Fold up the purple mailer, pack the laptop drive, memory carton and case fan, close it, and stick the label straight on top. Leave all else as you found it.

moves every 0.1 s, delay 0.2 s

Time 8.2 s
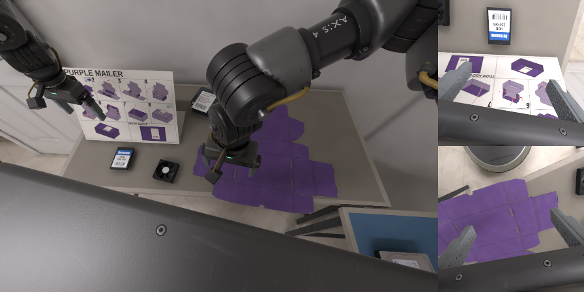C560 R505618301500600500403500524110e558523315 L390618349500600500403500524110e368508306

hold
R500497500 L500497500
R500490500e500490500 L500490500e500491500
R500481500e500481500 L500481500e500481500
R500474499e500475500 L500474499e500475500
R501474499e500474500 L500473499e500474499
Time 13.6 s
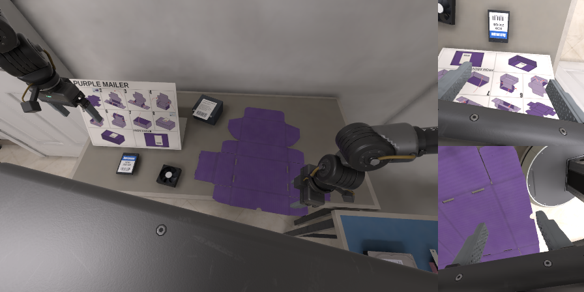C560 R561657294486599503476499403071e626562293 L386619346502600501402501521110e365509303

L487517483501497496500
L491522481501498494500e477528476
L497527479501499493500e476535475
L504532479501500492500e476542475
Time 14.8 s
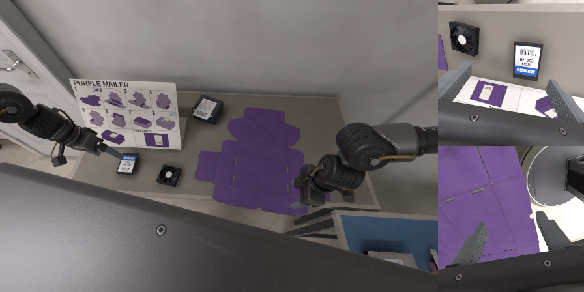C560 R561657294486599503476499403071e626562293 L401653328533594501410532529110e345553284

L580519496504522491500e526547534
L580513497506524492500e532540540
L577507497507526493500e537532545
L573502497508528495500e540523548
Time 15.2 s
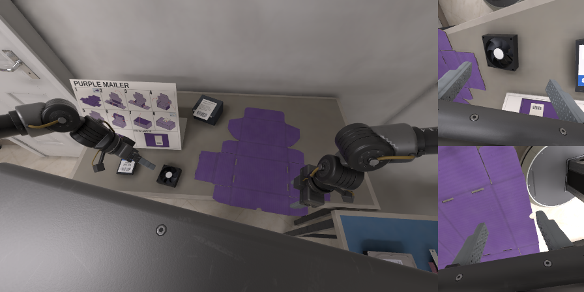C560 R561657294486599503476499403071e626562293 L431663326545589494426541554110e353574294

L567498497509529497500e544515550
L560496498511528498500e545507548
L552494498511528500500e546499546
L543493499512527501500e546492543
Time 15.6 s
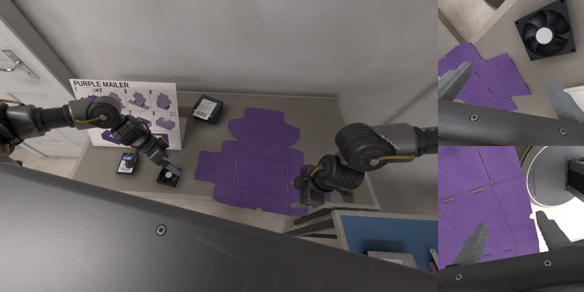C560 R561657294486599503476499403071e626562293 L458663325547587486454537581110e368584312

L535493500512526503500e545486540
L528494501512524504500e542482536
L522493504512522504500e540480531
L516493505511520505500e536479526
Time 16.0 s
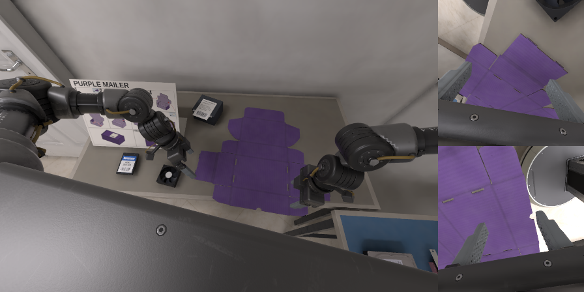C560 R561657294486599503476499403071e626562293 L474661324540590485486523596110e385582329

L512494506510517505500e532478522
L508494506509515505500e527481517
L505495506508512504500e523483513
L503496505507510504500e519486510
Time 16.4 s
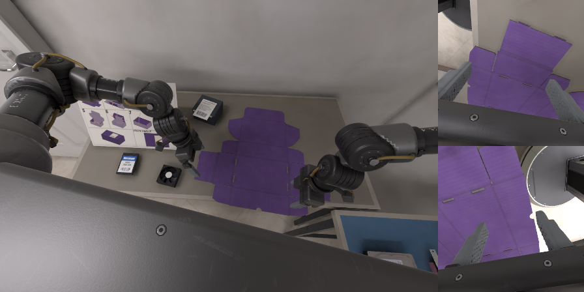C560 R561657294486599503476499403071e626562293 L480659326531594489511508599110e400574339

L502498504505507503500e514487508
L501498503503504502500
hold
L500499500500501500500
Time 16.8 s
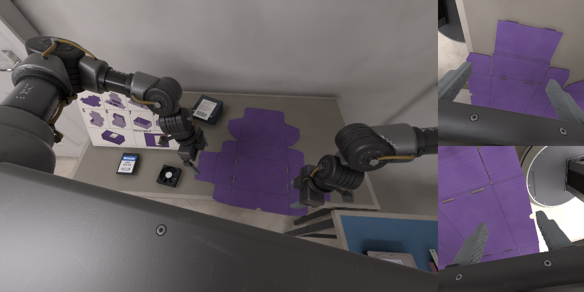C560 R561657294486599503476499403071e626562293 L482658328525596494523501597110e407569344

L500500500
hold
hold
B500500499
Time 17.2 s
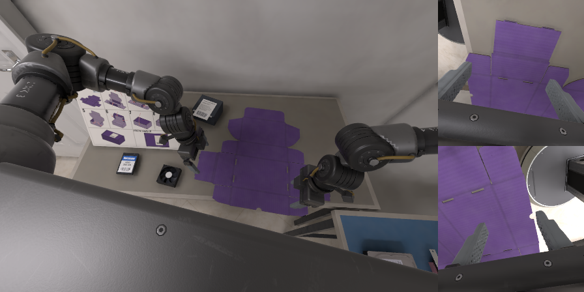C560 R561657294486599503476499403071e626562293 L482657329525597494524500597110e408568344

B500500494
B500500485
B500500474
B500500466
R502500499 L502500499 B500500457
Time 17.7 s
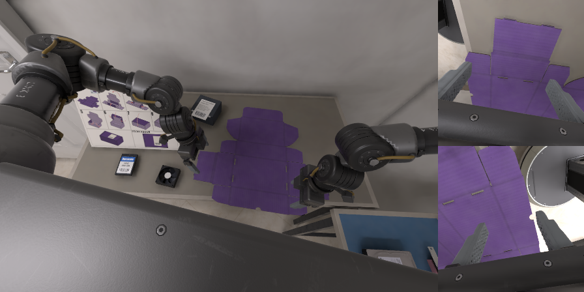C560 R561657294486599503476499403071e627562292 L482657329525597494524500597110e408568344

B500500450
L501500500 B500500442
B500500437
B500500430
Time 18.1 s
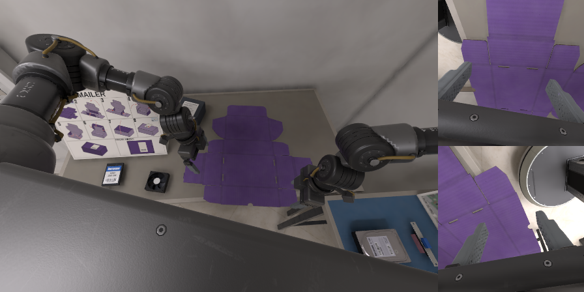C560 R561657294486599503476499403071e627562292 L482657329525597493524500597110e408568344

B500500425
L501499499 B500500421
R501500499 B500500419
B500500416
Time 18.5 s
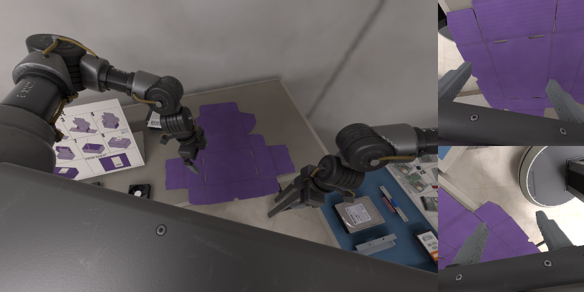C560 R561657294486599503476499403071e627562292 L482657329525597493524500597110e409568344

L500500500 B500500416
B500500416
B500500417
B500500420
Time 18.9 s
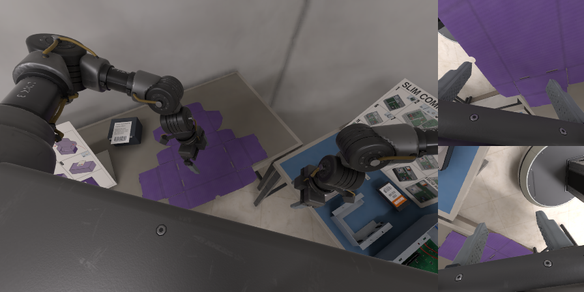C560 R561657294486599503476499403071e627562292 L482657329525597494524500597110e408568344

B500500423
B500500427
B500500431
B500500437
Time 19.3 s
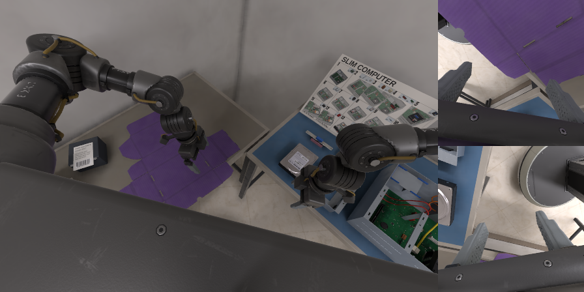C560 R561657294486599503476499403071e626562292 L482657329525597493524500597110e408568344

B500500446
R499500500 B500500453
B500500461
L498500500 B500500469
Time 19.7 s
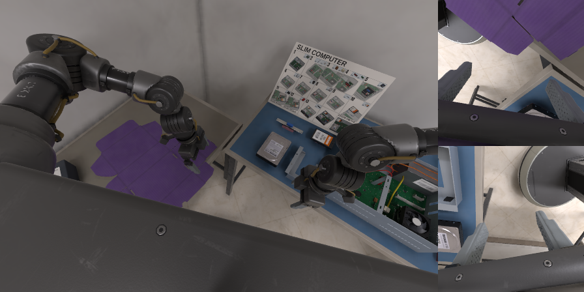C560 R561657294486599503476499403071e626562292 L482657329525597493524500597110e408568344

B500500479
R499500501 B500500487
L499500499
hold
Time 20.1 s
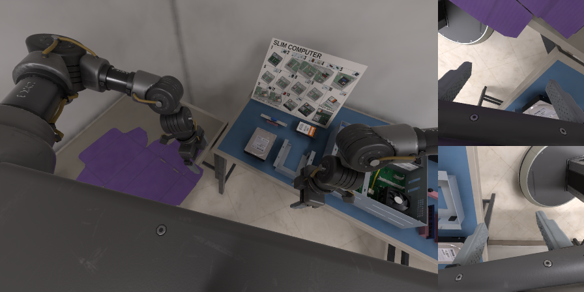C560 R561657294486599503476499403071e626563292 L482657329525597494524500597110e408568344

hold
hold
hold
hold
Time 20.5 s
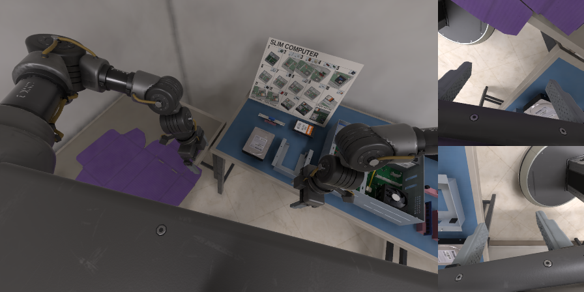C560 R561657294486599503476499403071e626563292 L482657329525597494524500597110e408568344

B500500503
B501500510
B502500520
B503500530
